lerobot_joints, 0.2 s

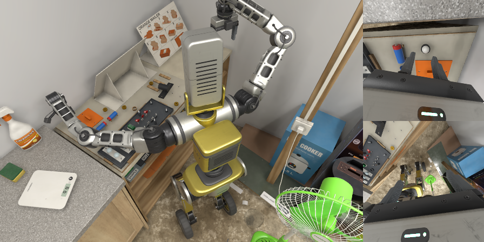R joints 164 43 -121 89 -39 116 -137, 317 -250 438, 0 0 -100, 0 -100 0, 110. L joints 74 58 -52 46 -112 101 87, 485 563 91, 0 -1 -100, 97 24 0, 42. Torso joints 376. Base. Camera -504 320 1088, 58 -23 -78, -43 -90 -6
{"right_j1.pos": 164.4, "right_j2.pos": 42.9, "right_j3.pos": -121.5, "right_j4.pos": 88.9, "right_j5.pos": -39.4, "right_j6.pos": 115.6, "right_j7.pos": -137.3, "right_grip.pos": 100, "left_j1.pos": 73.6, "left_j2.pos": 58.0, "left_j3.pos": -52.1, "left_j4.pos": 46.4, "left_j5.pos": -112.2, "left_j6.pos": 101.0, "left_j7.pos": 87.4, "left_grip.pos": 38, "t1.pos": 376.3, "forward.pos": 0.0, "left.pos": 0.0, "turn_left.pos": 0.0}

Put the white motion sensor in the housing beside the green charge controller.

{"right_j1.pos": 164.4, "right_j2.pos": 42.9, "right_j3.pos": -121.5, "right_j4.pos": 88.9, "right_j5.pos": -39.3, "right_j6.pos": 115.6, "right_j7.pos": -137.3, "right_grip.pos": 100, "left_j1.pos": 73.0, "left_j2.pos": 56.9, "left_j3.pos": -52.5, "left_j4.pos": 43.6, "left_j5.pos": -113.1, "left_j6.pos": 98.6, "left_j7.pos": 87.0, "left_grip.pos": 38, "t1.pos": 376.3, "forward.pos": 0.0, "left.pos": 0.0, "turn_left.pos": 0.0}
